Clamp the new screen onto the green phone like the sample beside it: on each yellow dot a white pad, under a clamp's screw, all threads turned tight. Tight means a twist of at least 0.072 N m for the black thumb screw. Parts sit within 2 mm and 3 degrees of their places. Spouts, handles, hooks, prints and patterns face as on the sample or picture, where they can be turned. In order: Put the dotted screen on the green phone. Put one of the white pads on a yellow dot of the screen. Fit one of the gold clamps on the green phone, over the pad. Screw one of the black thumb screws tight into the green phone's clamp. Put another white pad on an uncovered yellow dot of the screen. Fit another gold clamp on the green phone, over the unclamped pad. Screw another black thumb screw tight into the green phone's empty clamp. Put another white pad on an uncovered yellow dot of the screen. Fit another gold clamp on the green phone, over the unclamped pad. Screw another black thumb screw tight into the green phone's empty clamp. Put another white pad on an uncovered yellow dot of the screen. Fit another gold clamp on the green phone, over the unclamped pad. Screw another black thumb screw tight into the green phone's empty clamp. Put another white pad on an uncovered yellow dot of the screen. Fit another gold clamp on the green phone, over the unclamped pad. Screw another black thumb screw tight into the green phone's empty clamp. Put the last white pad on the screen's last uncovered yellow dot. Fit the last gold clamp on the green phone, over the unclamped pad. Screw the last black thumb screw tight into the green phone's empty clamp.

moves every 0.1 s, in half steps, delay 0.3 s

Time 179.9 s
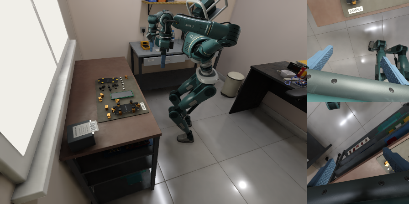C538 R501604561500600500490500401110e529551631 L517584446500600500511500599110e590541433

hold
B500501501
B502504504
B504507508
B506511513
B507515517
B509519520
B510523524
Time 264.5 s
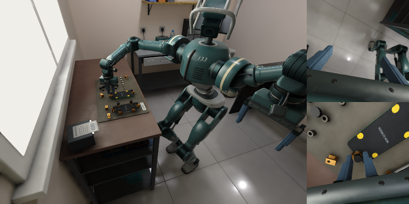C538 R432652463500600502599500489024e468583526 L582584322500600500446500584110e647541357

R500486497
R498488499501500498500
R500492500501500498500
R500494500501500498485
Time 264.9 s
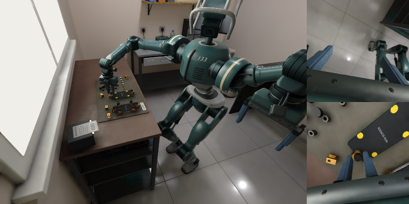C538 R432651463501600501599499489024e468582526 L582584322500600500446500584110e647541357

R500498500501500498500
R500500500501500498500
hold
hold
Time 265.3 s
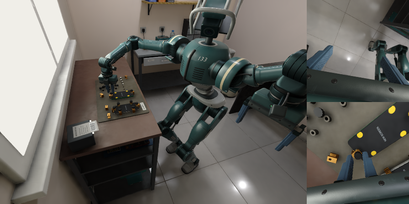C538 R432649463503600502599498489018e467581526 L582584322500600500446500584110e647541357

R500500500
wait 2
R500500500498466499500
R498500499498428499500
R500500500498400499500
R500500500497386497500
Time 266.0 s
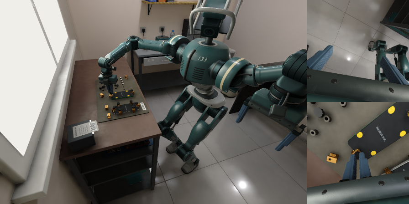C538 R432649463503600503599497489008e467581525 L582584322500600500446500584110e647541357

R500500500497380497500e499498502
R500500500496378499500
R501500498496376499500
R500502500497376497500
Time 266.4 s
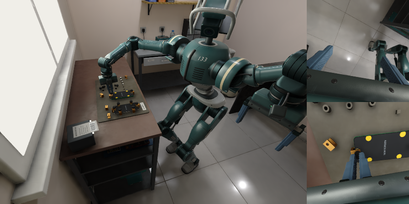C538 R432649463503600503585496552008e467582525 L582584322500600500446500584110e647541357

R500502500497378497500
R500500500496378499500e499496502
R500500500496378499500
R500498500497378497500
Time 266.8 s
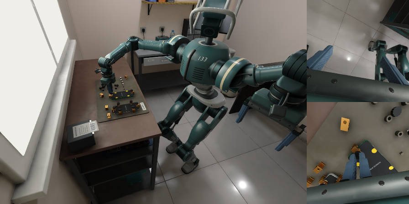C538 R432649463503600503512497599008e467582525 L582584322500600500446500584110e647541357

R499500502497376497500
R500500500496376499500
R500500500496378499500e499496502
R500500500497376497500
